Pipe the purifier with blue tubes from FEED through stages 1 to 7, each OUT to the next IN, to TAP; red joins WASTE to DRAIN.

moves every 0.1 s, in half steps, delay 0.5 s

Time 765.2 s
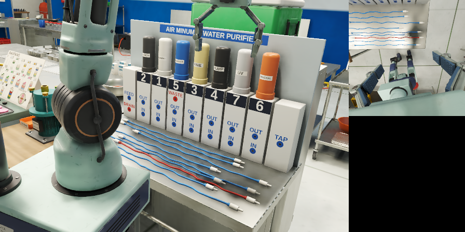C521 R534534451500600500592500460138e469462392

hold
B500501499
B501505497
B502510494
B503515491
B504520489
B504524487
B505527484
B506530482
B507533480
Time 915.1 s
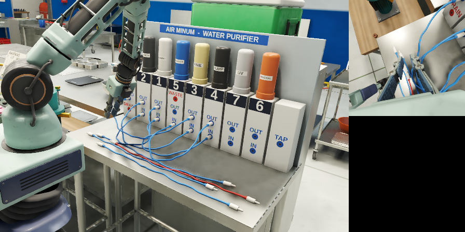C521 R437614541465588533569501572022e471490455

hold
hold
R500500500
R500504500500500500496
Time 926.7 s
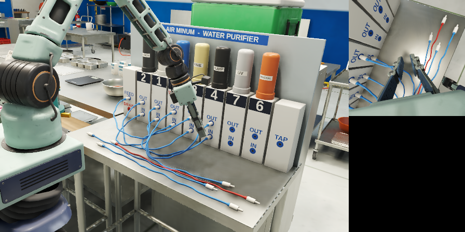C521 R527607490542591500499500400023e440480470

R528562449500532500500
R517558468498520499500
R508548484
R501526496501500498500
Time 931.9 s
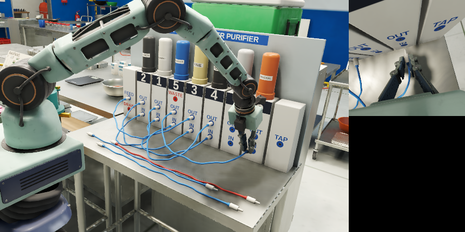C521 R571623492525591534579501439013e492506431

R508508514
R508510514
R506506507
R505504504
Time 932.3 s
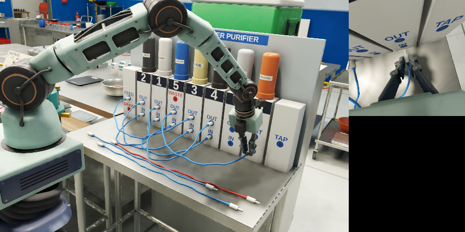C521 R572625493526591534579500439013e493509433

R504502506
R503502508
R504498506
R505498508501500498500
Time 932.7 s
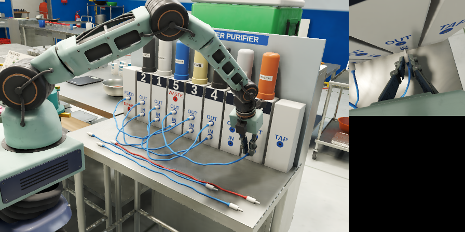C521 R573627495525591534579500439013e494511434

R506498511
R508498514
R509498514
R509498514503498497500
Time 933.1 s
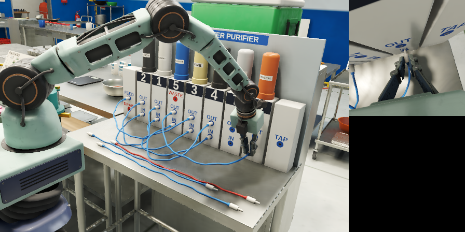C521 R574627496526591533579500439013e494512435

hold
hold
hold
R508496518503500497500
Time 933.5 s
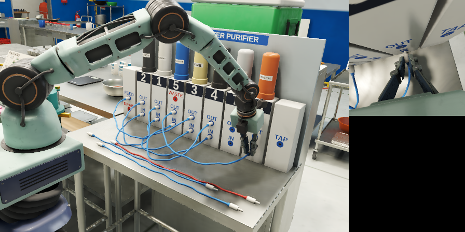C521 R574627496525591533579500439013e494513436

R512494524506500496500
R516494532507500494500
R520492538507498492500
R523490545509498493500
R525490551512498492500
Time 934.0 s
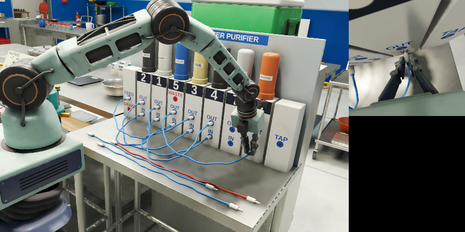C521 R575627497526591533579500439013e495513436

hold
hold
R516492532507500494500
R511494521504500495500
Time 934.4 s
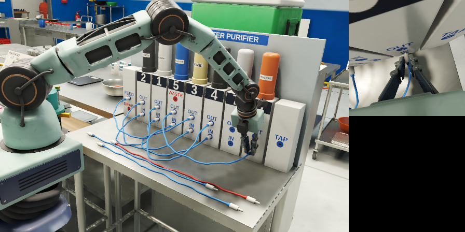C521 R575627497526591533579499439013e495514437

R505496510503500499500
R499498502502500501500
R498498499
hold
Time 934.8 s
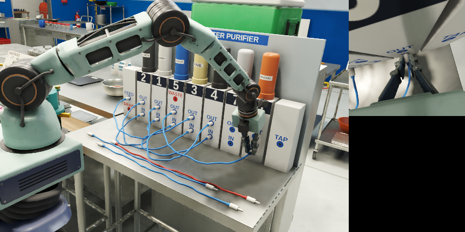C521 R576628498526591534579500439013e495515438

hold
R500496506503500499500
R502494511503500497500
R505492515504498495500
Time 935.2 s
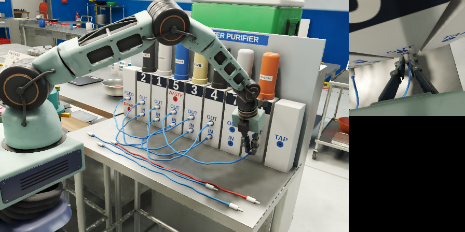C521 R576628498526591533579500439013e495514438

R507490520
R509488521506498496500
R510486523
R510488523
R511490526
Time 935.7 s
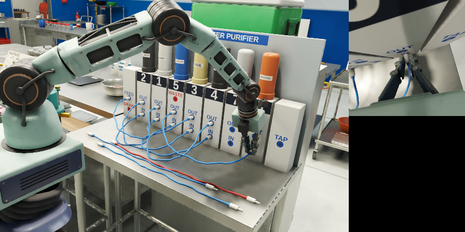C521 R576628498526591533579500439013e495514437

R511492526507498494500
R513494528
R513492528
R514490531
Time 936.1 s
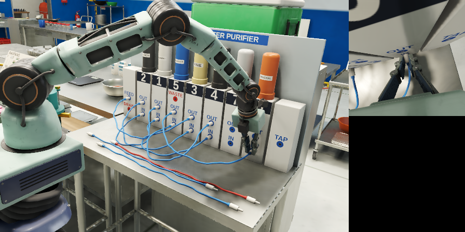C521 R576627498526591534579500439013e495514437

R515486534
R517484539509498493500
R520484542510498491500
R521486547
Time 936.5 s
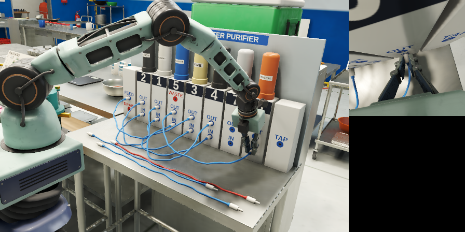C521 R576628498526590534579500439013e495514438

R522486547
R521486545
R517490534509500493500
R512492524506500496500
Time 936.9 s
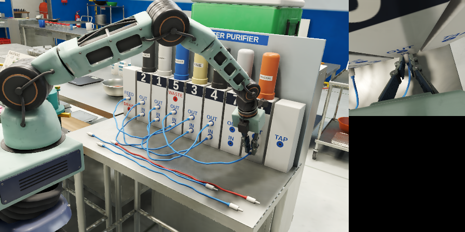C521 R576628498526591533579500439013e495515438

R506494511505500498500
R499496502503500499500
R500496500
hold
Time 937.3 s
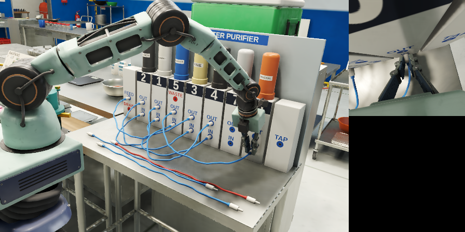C521 R576628498526591533579499439013e495515439

R499496502
hold
hold
R498496499
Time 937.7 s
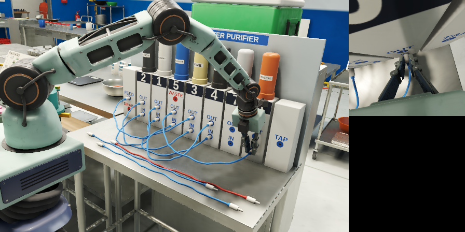C521 R576628498526591533579499439013e495514438

R499496497502500501510
R499496497500500500508
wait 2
R499504497
R493506491
R487508484
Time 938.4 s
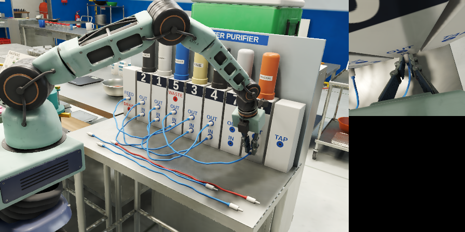C521 R576627498526591533579500439014e495514437

R486510482
R488510482
R492506488
hold
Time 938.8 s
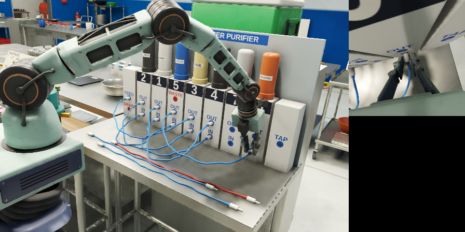C521 R575627498526591533579500439021e495513437

hold
R500502500500500500478
hold
hold
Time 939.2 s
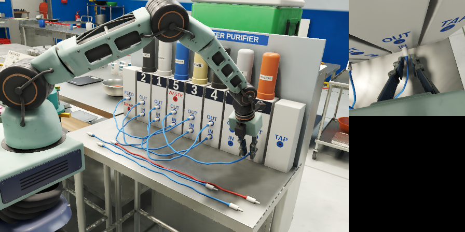C521 R572629494526591533579499438021e494512435

hold
hold
hold
hold
hold
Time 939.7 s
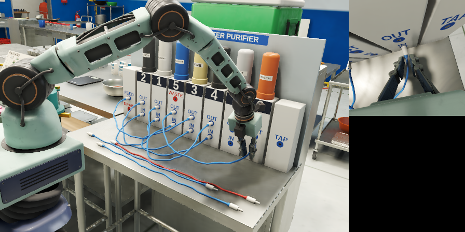C521 R572629494526591533579500439014e494512434

R503496510503498499500
R508494518506498496500
R513492528507498494500
R518490537507498492500
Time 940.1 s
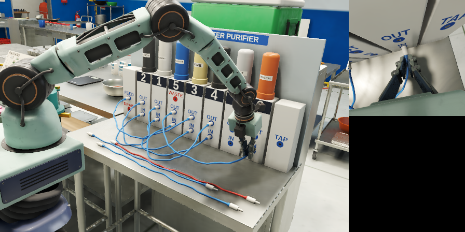C521 R572630494526591533579500438009e494512434

R523488545507498492500
R527486551510498491500
R528486554
R527488551
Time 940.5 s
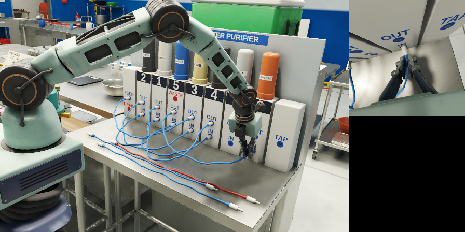C521 R572630494526590534579500439008e494512434

R521490540507498494500
R513492527503500497500
R506496513503500499500
R499498502503500499500
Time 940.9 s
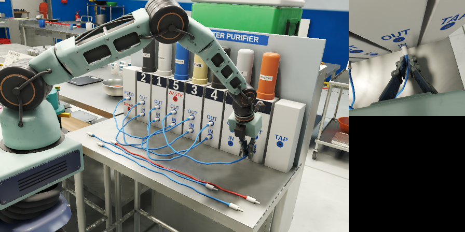C521 R572630494526590534579500439009e495513434

R498498499500500500500
hold
hold
hold
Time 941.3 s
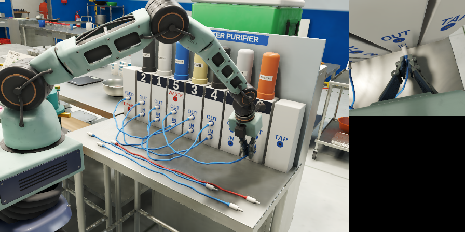C521 R572630494526591533579500439009e494512435

hold
R498500499502500501518
hold
hold
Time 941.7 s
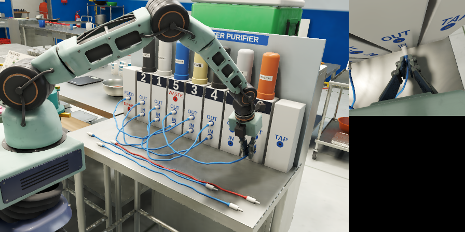C521 R572629494526591533579500439009e494512435

R501500498
hold
hold
R497486497
R491464490
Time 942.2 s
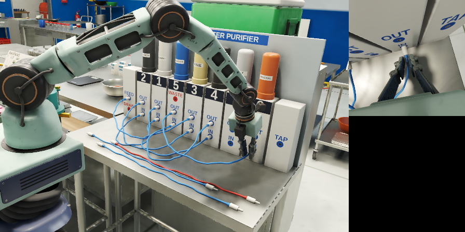C521 R572629494526591534579500439021e494512434

R487446484500500500496
R484442481500502500500
R481444482500512500500
R479448483500524500500
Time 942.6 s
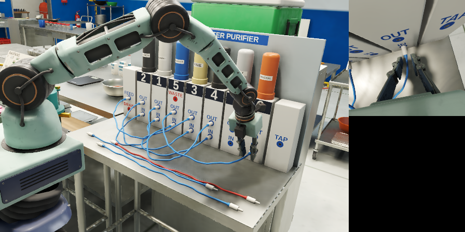C521 R572629494526591534579500439027e494512434

R475452482500534500500
R474456479500536500500
R472458478499536502500
R471464476497536501500
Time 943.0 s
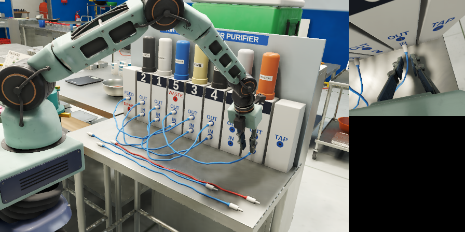C521 R570620491526591533579500438023e490503431

R469474475497538501500
R467482474500538500500
R466492472500538500500
R463502468499538502500
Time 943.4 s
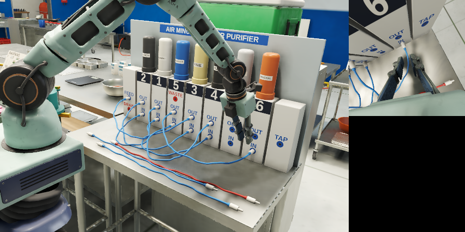C521 R565610487532590528565500424023e480491435

R463512468499536502500
R461518468500536500500
R460520465498538499500
R460522465497538501500
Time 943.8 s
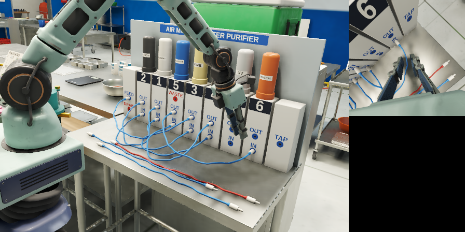C521 R558603481539590517539500408023e468482443

R459524467499538502500
R462524466500538500500
R462522466500536500500
R463524468497536501500
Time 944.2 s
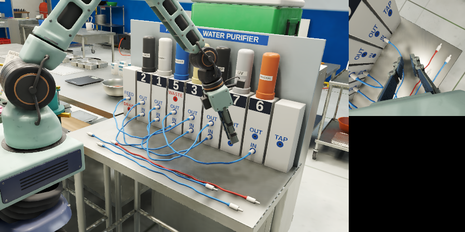C521 R550605474542591506512501401023e460479452

R467530470497538501500
R469538475500538500500
R476540478500536500500
R481542482500534500500
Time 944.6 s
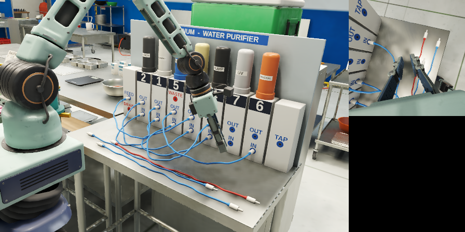C521 R542609467542591495487501401023e453481462

R485546488500526500500
R490546492
R495536496499504502500
hold
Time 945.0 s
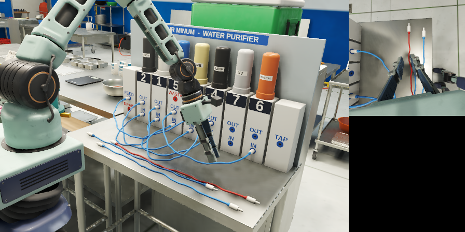C521 R534616460538591482457500410023e449485472

R499504502500500500500
hold
hold
R515508489500500500487
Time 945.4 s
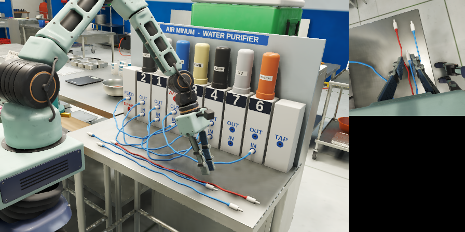C521 R530625457535591476441500419023e451493480

R530516479
R536520473498500499500
R533522476
R523522485
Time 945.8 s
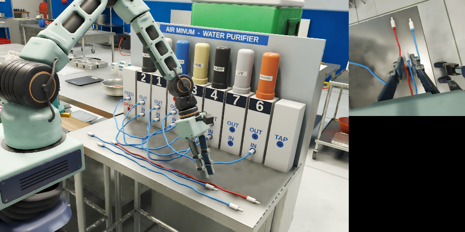C521 R530627457534591475441500419023e452495481

R514522491501500498500
R506524496
R500522500
R500514500
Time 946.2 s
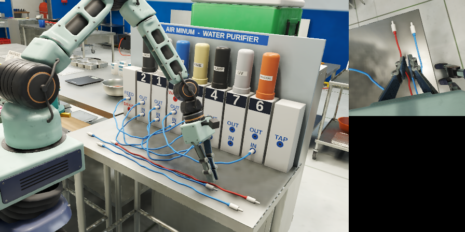C521 R535630453534590474441500420010e458497479

R500504500500500500513
hold
hold
hold
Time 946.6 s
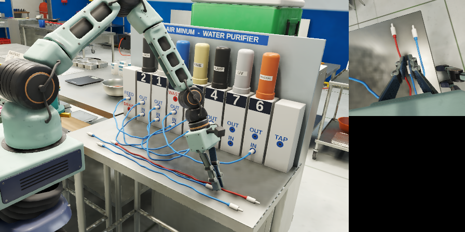C521 R539635451535590474441500420010e463501479

hold
hold
hold
R491500507
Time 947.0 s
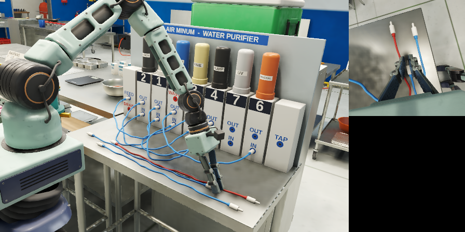C521 R538637451535590474441500420017e464503479

R482500512
R478500517
R478500517
R477500515
R479500515
R488500508
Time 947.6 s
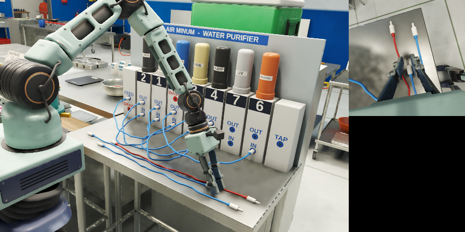C521 R538637451535590474441500419023e463503480

hold
hold
R500500500500500500477
hold
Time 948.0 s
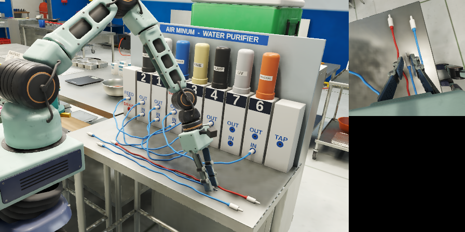C521 R533637455535590474441500419023e459502483

hold
hold
hold
hold
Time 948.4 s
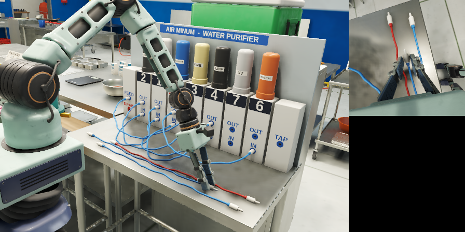C521 R532637455535590474441500419023e458502483

hold
hold
R505474508
R511444515
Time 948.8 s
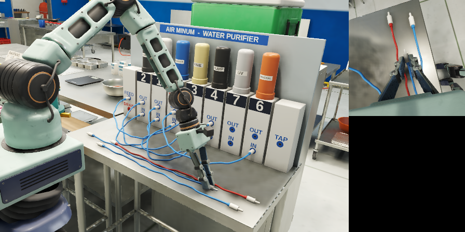C521 R532637456535590474441500419014e457502484

R519424522500496500500
R527418530500494500500
R534414539500488500500
R539412543500484500500
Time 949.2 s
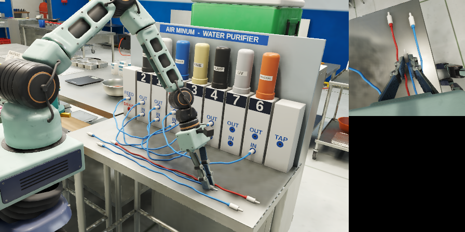C521 R532637456535590474441500419013e457502484

R543414545500482500500
R545422545500482500500
R540442539500476500500
R533464532500470500500
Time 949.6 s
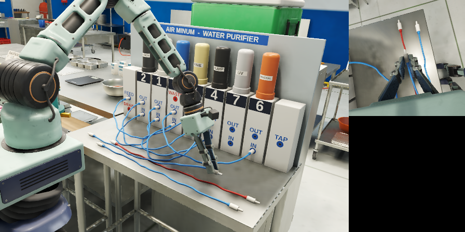C521 R535623460535590475443500418013e451494481

R528480522500466500500
R521490517500464500500
R518496514501462498500
R518496514501460498500
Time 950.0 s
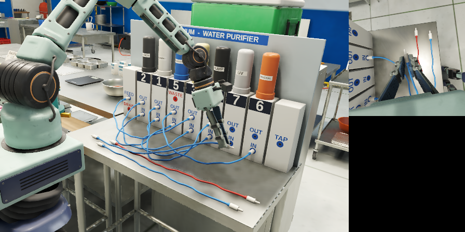C521 R544604470538590480454500411013e448487475

R518498514502462501500
R520500514501462503500
R522500515500462500500
R522498515500462500500
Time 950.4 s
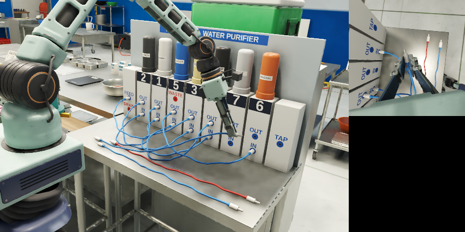C521 R550599475541590489476499403013e451484469

R522500515500462500500
R523502513502462501500
R522504515502462501500
R520502514500462500500
